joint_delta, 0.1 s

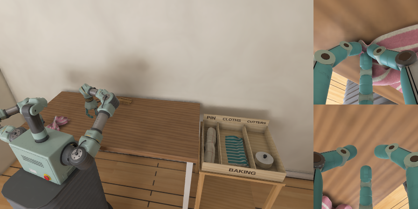R joints 112 1 -101 80 -103 101 31, 498 68 969, 9 -2 -100, -97 -25 -8, 29, tips 0 -23 146, 19 11 147, -19 11 147. L joints 115 94 -111 123 -128 116 -20, 306 478 866, 0 0 -100, 98 -17 0, 6, tips 0 11 147, 13 -7 148, -6 -3 147. Torso joints 266. Base. Camera -457 -853 1880, 77 32 -55, 38 -93 -2

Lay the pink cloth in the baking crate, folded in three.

R500499500499500500499501t500499500i500500500m500500500 L498499496501503491506494t500498499i495503498m504502500
